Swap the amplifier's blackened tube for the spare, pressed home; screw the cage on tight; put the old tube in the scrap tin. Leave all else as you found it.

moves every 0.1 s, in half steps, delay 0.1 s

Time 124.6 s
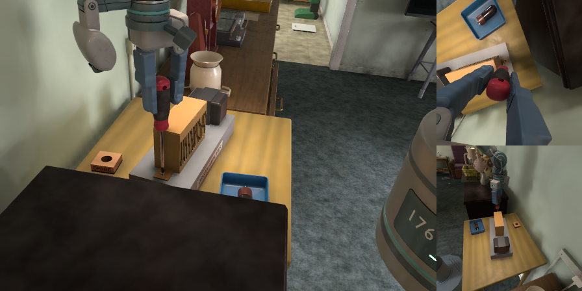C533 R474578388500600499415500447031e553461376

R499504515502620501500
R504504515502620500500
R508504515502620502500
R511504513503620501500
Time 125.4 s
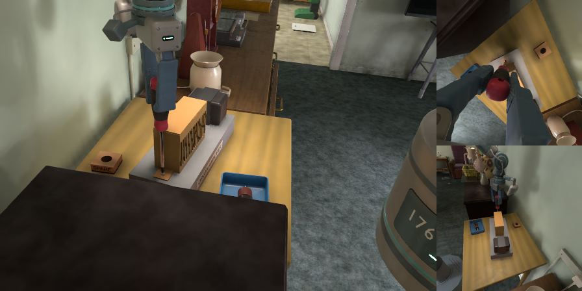C533 R475578394500600499461500592031e553460378

R508504500502538500500
hold
hold
hold
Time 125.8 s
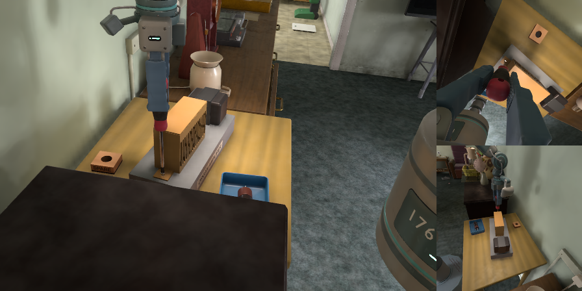C533 R476578395500600500492500600031e554460378

R504500500
R502496500500496500500
R502490500500488500500
R500484498500478500500
R498484496500450502500
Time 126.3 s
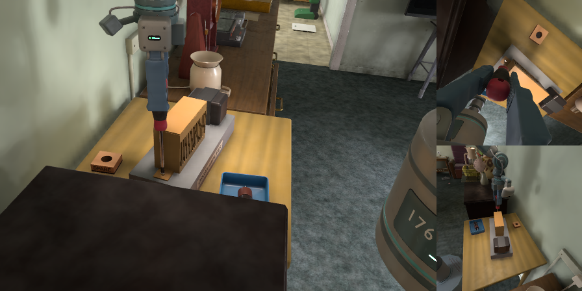C533 R476578395501600500488500599031e554460379

R493488493500422502500
R493494490500402500500
R493496488500394500500
R495496486499390502500
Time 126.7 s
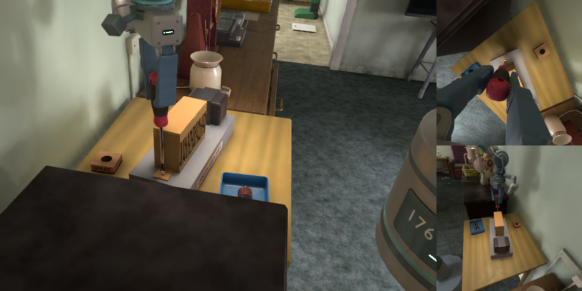C533 R475576393500600500441500581031e554460378

R499496484499388501500
R501496483498388501500
R505496483498388501500
R508496485498388500500
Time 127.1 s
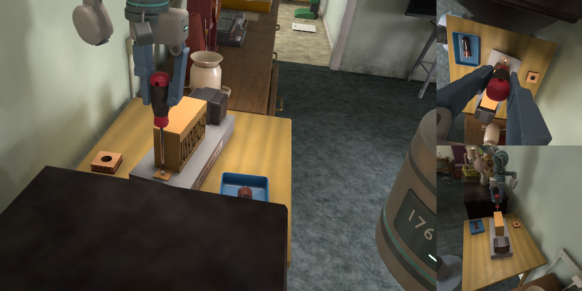C533 R474576390500600500401500512031e553460376

R511496487500388500500
R512496489500388500500
R515498490498386499500
R516498493498386499500
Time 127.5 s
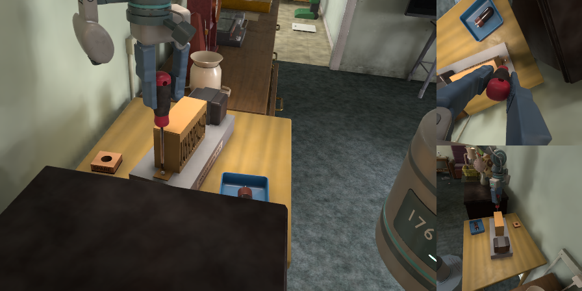C533 R475576388500600500423500436031e554459375

R516496495500388500500
R519496497500388500500
R519496501500388500500
R516496505500388500500
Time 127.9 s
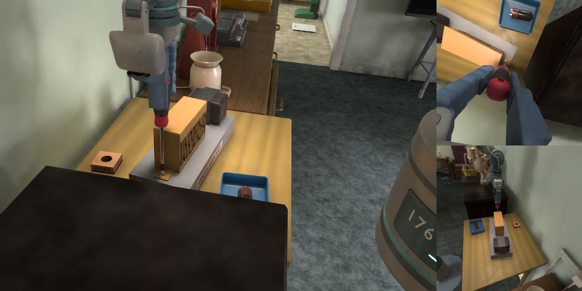C533 R478576387500600500496500400031e556457375

R515496508500388500500
R514496509498386499500
R511496512498386499500
R509496514500388500500
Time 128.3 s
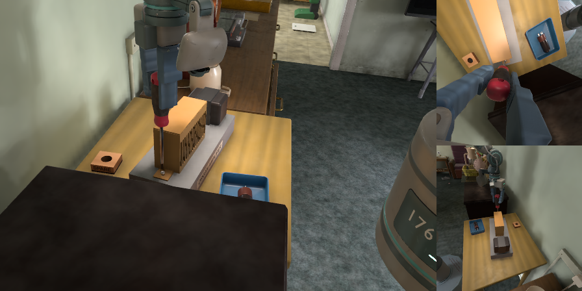C533 R481576389500600499571500429031e558456375

R504496514501392502500
R504496509501410502500
R503496508502434500500
R502496504502464500500
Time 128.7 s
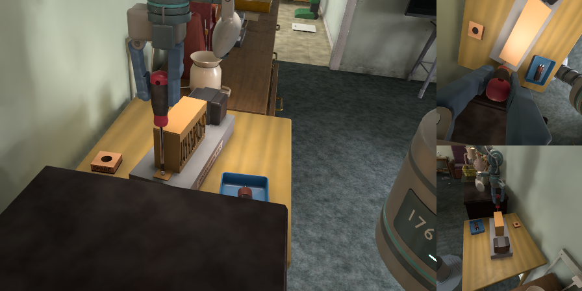C533 R481576391500600500600500498031e558456377

hold
hold
hold
R502500498
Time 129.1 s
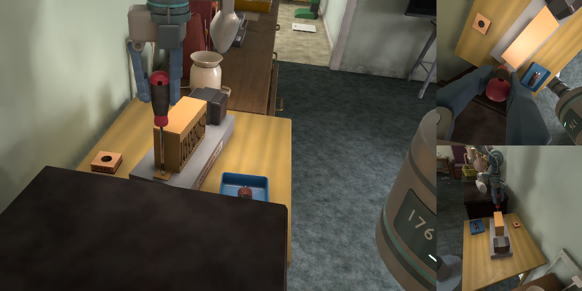C533 R481576392500600500599500514031e558456377

R504504499498500500500
R504508499
R504510499500506500500
R503510494500530500500
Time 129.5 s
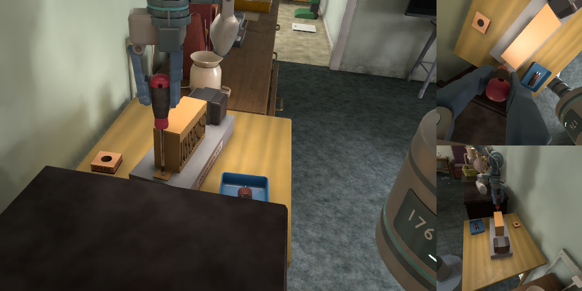C533 R481578392500600500599500513031e557457377

R503506488502560500500
R503506486502590500500
R501506484500610500500
R498506486500620500500
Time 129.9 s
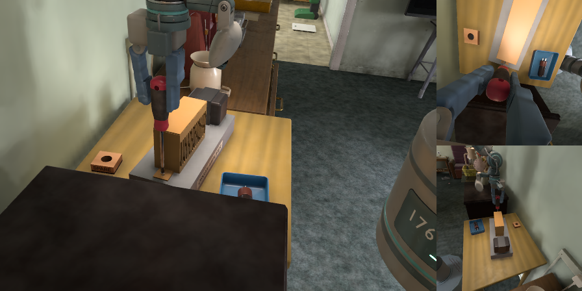C533 R481578390500600500593500464031e557457376

R495506487500622500500
R493506488501620502500
R490506493502620501500
R489506495500622500500
